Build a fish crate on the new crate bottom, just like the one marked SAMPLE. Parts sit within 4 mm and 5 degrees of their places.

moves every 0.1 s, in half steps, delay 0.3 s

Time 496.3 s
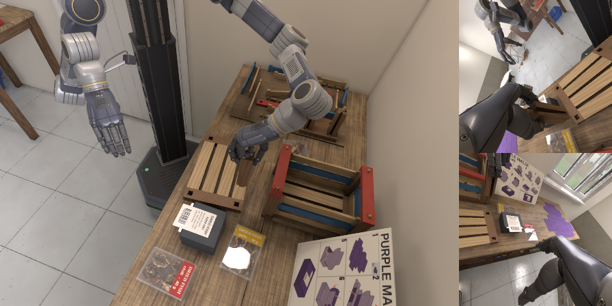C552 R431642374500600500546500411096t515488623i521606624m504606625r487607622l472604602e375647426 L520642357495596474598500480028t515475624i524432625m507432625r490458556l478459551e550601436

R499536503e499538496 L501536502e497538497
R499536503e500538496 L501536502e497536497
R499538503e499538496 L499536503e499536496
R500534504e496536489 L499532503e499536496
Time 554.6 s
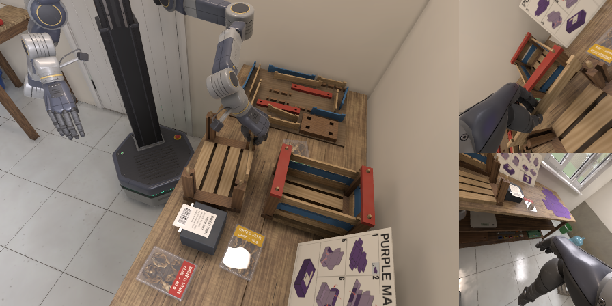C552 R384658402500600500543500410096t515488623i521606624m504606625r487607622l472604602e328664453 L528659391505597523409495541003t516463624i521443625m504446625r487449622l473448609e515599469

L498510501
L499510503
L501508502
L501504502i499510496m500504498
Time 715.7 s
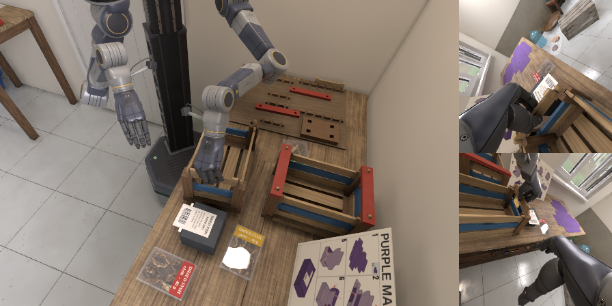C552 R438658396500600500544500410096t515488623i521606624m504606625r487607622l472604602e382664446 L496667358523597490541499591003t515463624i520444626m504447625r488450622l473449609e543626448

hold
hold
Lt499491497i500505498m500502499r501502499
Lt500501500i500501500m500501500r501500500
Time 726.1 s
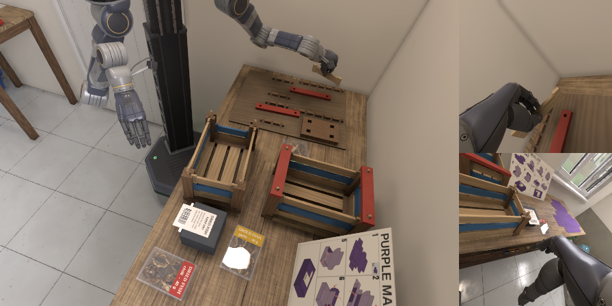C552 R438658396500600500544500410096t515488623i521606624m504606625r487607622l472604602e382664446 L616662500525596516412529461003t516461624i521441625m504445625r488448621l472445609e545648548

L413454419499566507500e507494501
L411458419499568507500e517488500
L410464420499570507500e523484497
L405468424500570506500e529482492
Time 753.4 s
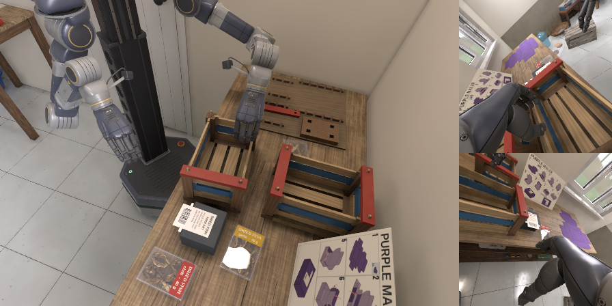C552 R430658381500600500565500424096t515488623i521606624m504606625r487607622l472604602e364664416 L522650400499600498529502596042t515482624i521425625m504425625r487424621l473422609e537629499

L565502614503500501500t500501500r500499500e481514585
L567502613e478508578
L566500616502500499500i500499500l500499500e475506572
L566500616e475502566
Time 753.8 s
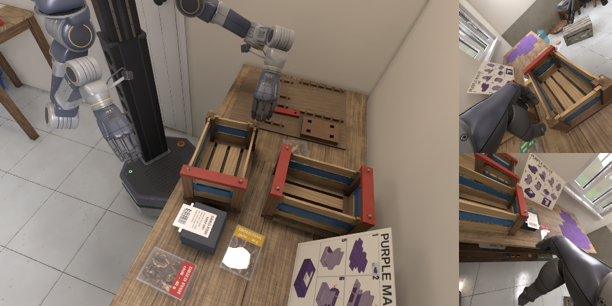C552 R430657381500600500565500424096t515488623i521606624m504606625r487607622l472604602e364664415 L537650425500600499529501596043t515482624i521424625m504424625r487424621l472422609e534633520

L565500614m500499500e476498557
L565502612502498499500e477494550
L563508608e481492544
L553526595e481500533
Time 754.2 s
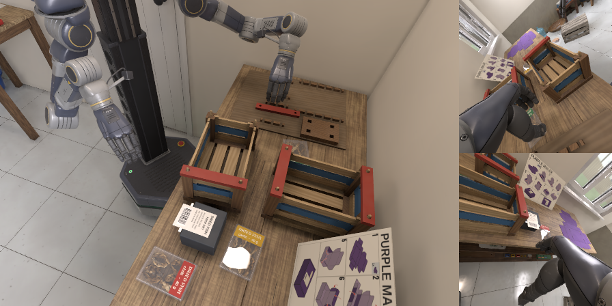C552 R430657381500600500565500424096t515488623i521606624m504606625r487607622l472604602e364664415 L552651450500600499528501596044t515483624i521423625m504424625r487423621l472421609e528634535

L544546577t500501500r500499500l500499500e479510522
L528564549e478518511
L513572527
L504572511502500499500
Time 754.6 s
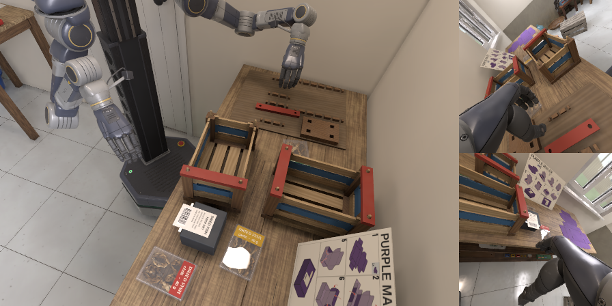C552 R430657381500600500565500424096t515488623i521606624m504606625r487607622l472604602e364664415 L565655471500600499528500596045t515483624i521423625m504423625r487423621l472421609e523635543

L500568504
L498566501
L498564501
L498560501e487516494
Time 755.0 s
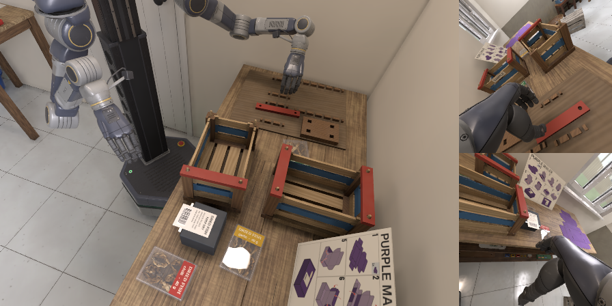C552 R430657381500600500565500424096t515488623i521606624m504606625r487607622l472604602e364664415 L568671477500600500528500596046t514483624i521423625m504423625r487422621l472420609e518641542

L498550501
L498530501
hold
hold
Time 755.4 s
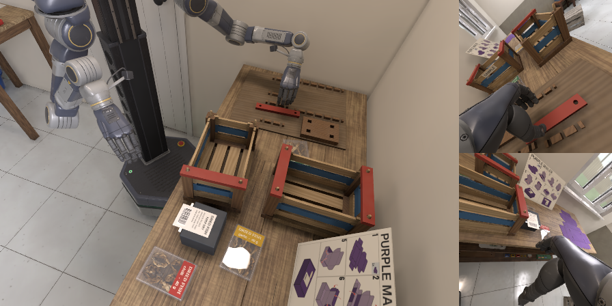C552 R430657381500600500565500424096t515488623i521606624m504606625r487607622l472604602e364664416 L568685477500600500528500596046t514483624i521423625m504423625r487422621l472420609e515645541

hold
hold
hold
hold
L496498500
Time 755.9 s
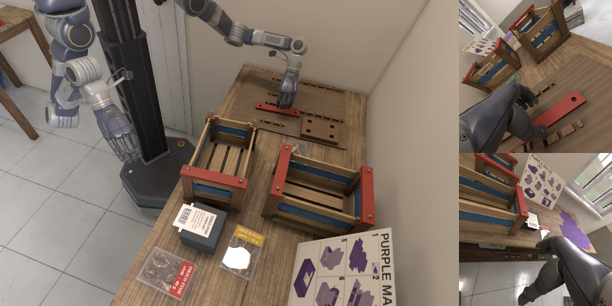C552 R430657381500600500565500424096t515488623i521606624m504606625r487607622l472604602e364664416 L568687477500600500528500596046t514483624i521423625m504423625r487422621l472420609e515646541

hold
L497498499
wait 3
L496522501
L496548501
L497556499
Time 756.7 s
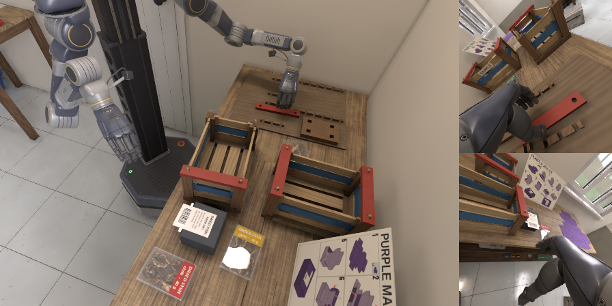C552 R430658381500600500565500424096t515488623i521606624m504606625r487607622l472604602e364664416 L568687477500600500528500596046t514483624i521423625m504423625r487422621l472420609e515646540

L498548501t501496500i500504500m500504500r500504500l500503500
L498528501t501495500i500505500m500505500l500504500
L498510501m500505500r500505500
Lt500495500i500505500m500505500r500504500l500504500
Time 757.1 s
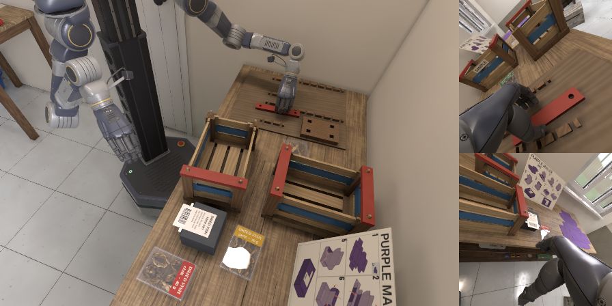C552 R430657381500600500565500424096t515488623i521606624m504606625r487607622l472604602e364664416 L568697477500600500528500596046t514483624i521423625m504423625r487422621l472420609e513649538

Lt500496500i500504500m500505500r500504500l500504500
Lt500496500i500504500m500505500r500504500l500504500
Lt500501500i500502500m500505500r500504500l500505500
Lt500496499m500501499r500506500l500507500
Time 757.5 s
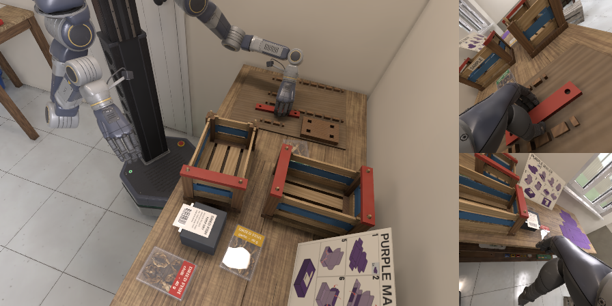C552 R430657381500600500565500424096t515488623i521606624m504606625r487607622l472604602e364664416 L568700477500600500528500596034t515478624i521429625m504429625r487428621l472425609e512650538

Lt501488498i500505499m500502499
Lt501480495i500508498m500503498
Lt501479494i500510497m500504498r501502500
L497494499t501479494i500511497m500506498r501503499l500502500
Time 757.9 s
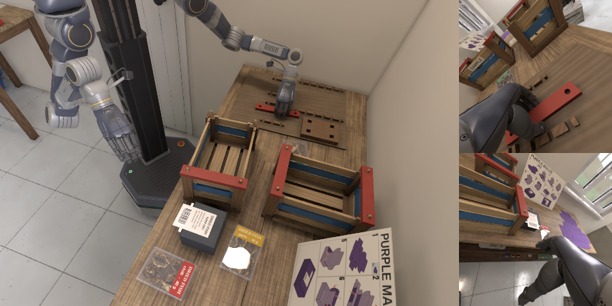C552 R430658381500600500565500424096t515488623i521606624m504606625r487607622l472604602e364664416 L568700477500600500528500596032t515478624i521431625m504432625r487433621l472432609e512650538

L497470499t501481495i500512497
L494444496t500481495e512484513
L481426484e510482515
L464418469
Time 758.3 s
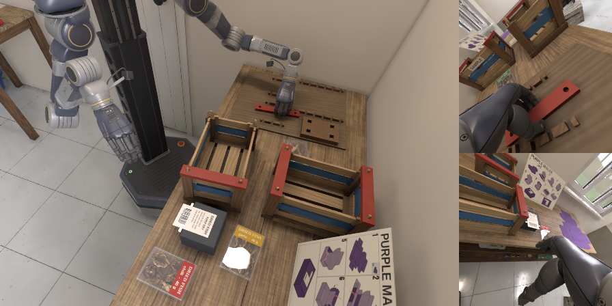C552 R430658381500600500565500424096t515488623i521606624m504606625r487607622l472604602e364664416 L568699477500600500528500596029t516475624i521431625m504432625r487433622l472435609e513649538

L445422449
L427432432
L419438423e510500487
L419438423
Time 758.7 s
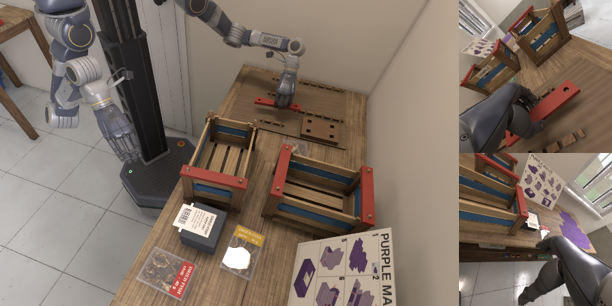C552 R430657381500600500565500424096t515488623i521606624m504606625r487607622l472604602e364664415 L563683472501600500527499596029t516475624i521431625m504432625r488434621l472436609e514647540

L419438423
L417438423
L417438423e542482459
L419438423e549472450
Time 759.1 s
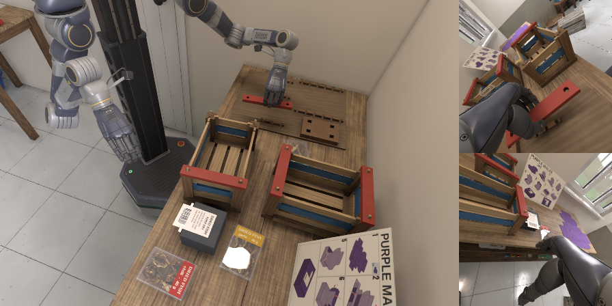C552 R430658381500600500565500424096t515488623i521606624m504606625r487607622l472604602e364664415 L546669455501600501528499596029t516475624i521431625m504432625r488434621l472436609e517647536

L419438423e551468439
L420444424e547468429
L427470432e531480433
L439502445498500501500e511496448
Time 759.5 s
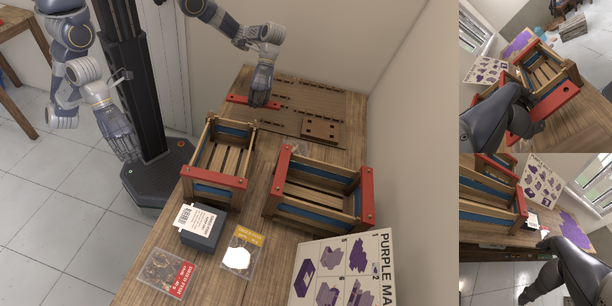C552 R430657381500600500565500424096t515488623i521606624m504606625r487607622l472604602e364664415 L528655437501600501528499596029t516475624i521431625m504432625r488434621l472436609e528641525

L464528469e493514477
L485540491e483524500
L496528501
L499510503t499481495m501506499
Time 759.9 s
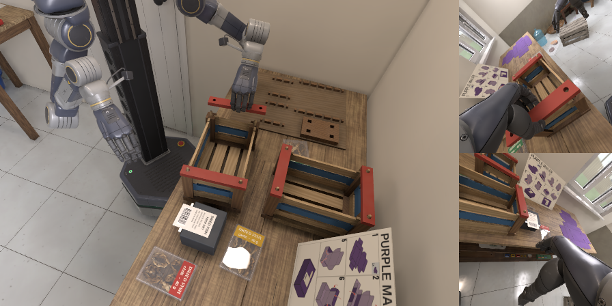C552 R430658381500600500565500424096t515488623i521606624m504606625r487607622l472604602e364664416 L513652424500600501528499596029t516475624i521431625m504432625r488434621l472436609e531639514

hold
hold
hold
hold
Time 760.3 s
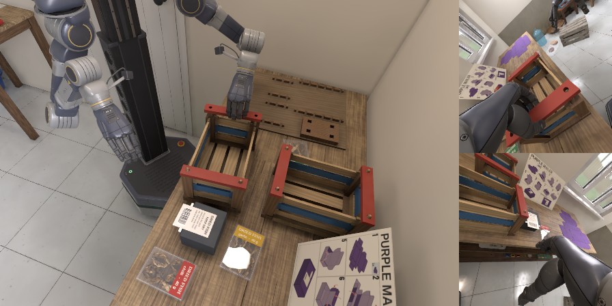C552 R430657381500600500565500424096t515488623i521606624m504606625r487607622l472604602e364664416 L513657423500600500528500596029t516476624i521431625m504432625r488434621l472436609e529642515

hold
L501500502
hold
L499498503
L499498503
hold
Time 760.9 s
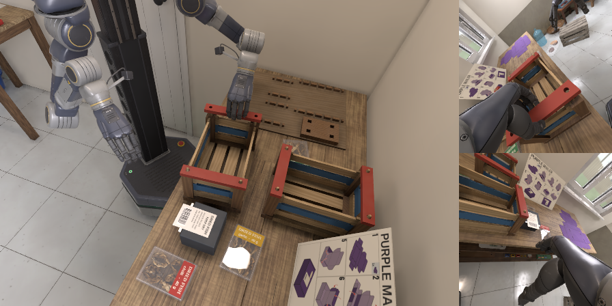C552 R430658381500600500565500424096t515488623i521606624m504606625r487607622l472604602e364664416 L513657423500600500528500596029t516476624i521432625m504432626r488434621l472436609e529642515

hold
L499502503499502498500
L500504504499506498500
L500504504
L499506503
L499510503
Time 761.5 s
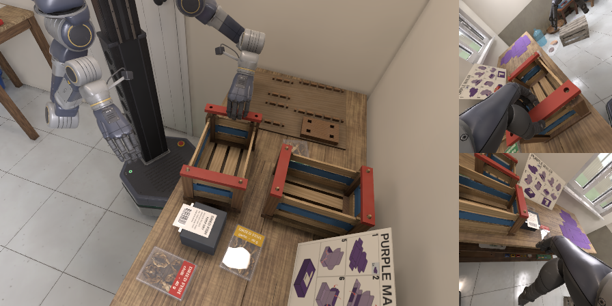C552 R430658381500600500565500424096t515488623i521606624m504606625r487607622l472604602e364664416 L513657423501600500529500596029t516476624i521432625m504432626r488434621l472436609e529642515

L498512501
L498514501
L498514501
L499508503
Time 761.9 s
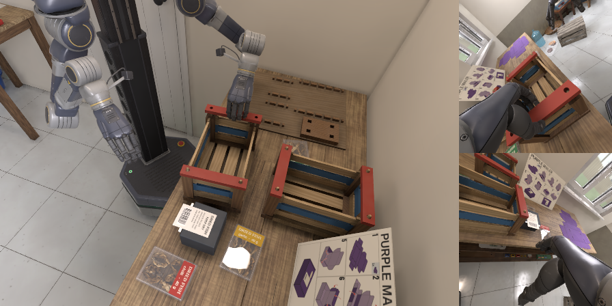C552 R430658381500600500565500424096t515488623i521606624m504606625r487607622l472604602e364664416 L513659424501600500530500595029t516476624i521432625m504432626r488434621l472436609e528644516

hold
hold
hold
hold
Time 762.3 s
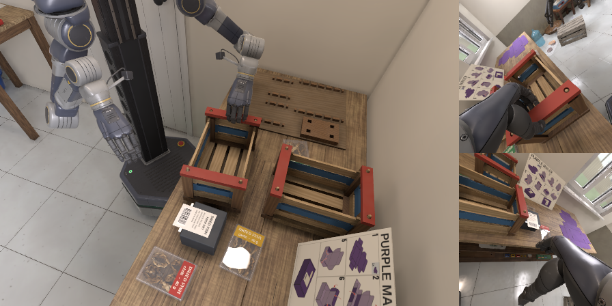C552 R430658381500600500565500424096t515488623i521606624m504606625r487607622l472604602e364664416 L513662424501600500530500595029t516476624i521432625m504432626r488434621l472436609e527645517

L498510501
L498518501
L498514501
hold
hold
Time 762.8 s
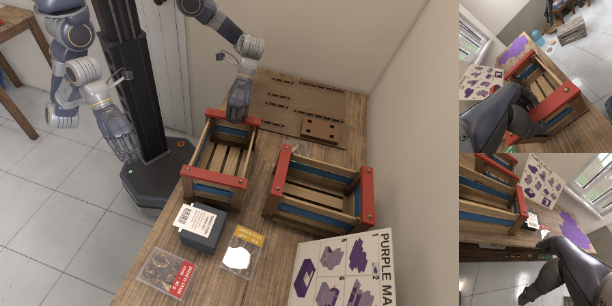C552 R430658381500600500565500424096t515488623i521606624m504606625r487607622l472604602e364664416 L513664424501600500530500595029t516476624i521432625m504432626r488434621l472436609e526646517

Lt499490498i500505499m500503499r500502499
Lt501500500i500501500m500501500r500501500
Lt500501500i500498500m500498500r500498500l500498500
Lt500502500i500497500m500497500r500497500l500497500
Lt500503500i500496500m500496500r500495500l500495500
Lt500504500i500496500m500495500r500493500l500491500
Lt499503500l500490500
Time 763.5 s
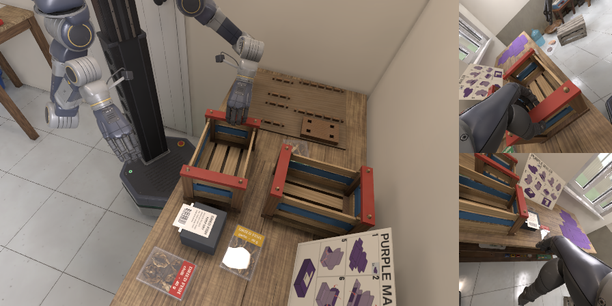C552 R430658381500600500565500424096t515488623i521606624m504606625r487607622l472604602e364664416 L513664424501600500530500595033t516478625i521430625m504431626r488432621l472434609e525646517

Lt499501500
hold
hold
hold
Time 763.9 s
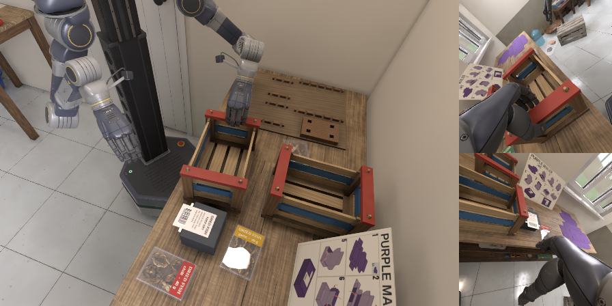C552 R430658381500600500565500424096t515488623i521606624m504606625r487607622l472604602e364664416 L513664424501600500530500595041t515481625i521426625m504426626r487425621l472424610e525646517

hold
L499472503
L498442505t500502500i500498500m500497500r500498500l500498500
L490418519e536458492
L479408539t500503500i500497500m500497500r500497500l500497500e533454502
L466424565t500506500i500494500m500494500r500494500l500494500e515472522
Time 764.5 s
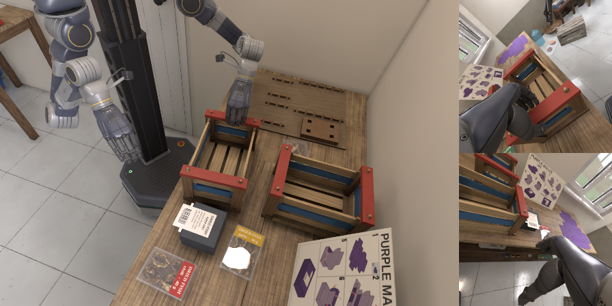C552 R430658381500600500565500424096t515488623i521606624m504606625r487607622l472604602e364664416 L513660424501600500530500595041t515481625i521426625m504426626r487425621l472423609e528644516

L458448582t500503500i500497500m500497500r500496500l500497500e499490539
L461466574t500506500i500493500m500494500r500493500l501495500
L472478554l500496500
L486492529t500504500
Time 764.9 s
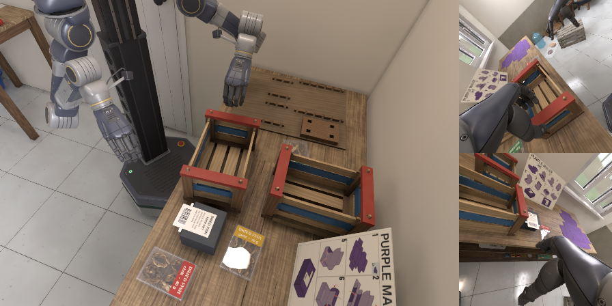C552 R430658381500600500565500424096t515488623i521606624m504606625r487607622l472604602e364664416 L508643434501600499530500595050t515486625i521421625m504420626r487420621l472418610e532637520

L495498509r500499500
L498500501
hold
hold
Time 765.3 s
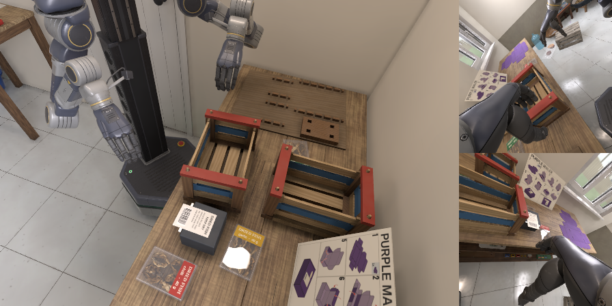C552 R430658381500600500565500424096t515488623i521606624m504606625r487607622l472604602e364664415 L503639444501600499530500595059t515490625i521416625m504416626r487415621l472413610e530637524

hold
hold
hold
hold
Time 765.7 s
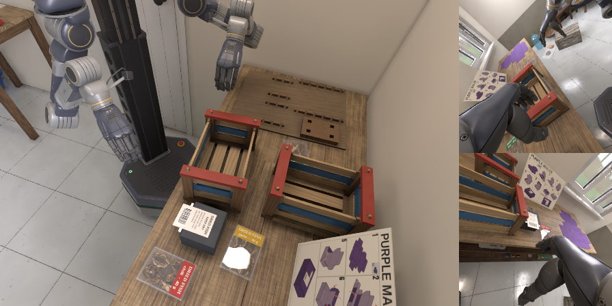C552 R430658381500600500565500424096t515488623i521606624m504606625r487607622l472604602e364664415 L503639444501600500530500595060t515491625i521415625m504416626r487415621l472413610e530637524

hold
hold
hold
hold
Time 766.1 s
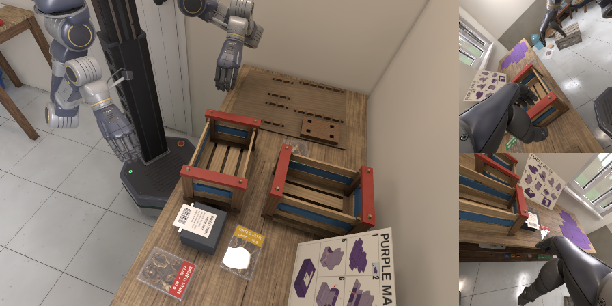C552 R430658381500600500565500424096t515488623i521606624m504606625r487607622l472604602e364664415 L503640444501600500530500595060t515491625i521415625m504416626r487415621l472413610e530637524

hold
hold
hold
hold
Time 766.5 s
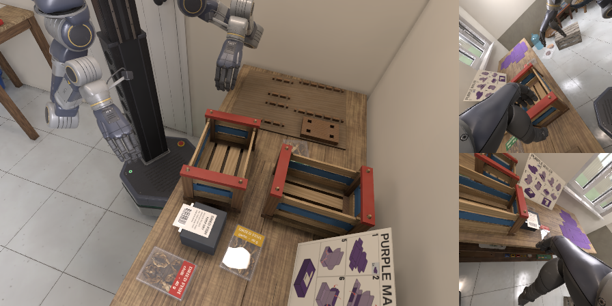C552 R430658381500600500565500424096t515488623i521606624m504606625r487607622l472604602e364664415 L503640444501600500530500595060t515491625i521415625m504416626r487415621l472413610e530637524

done
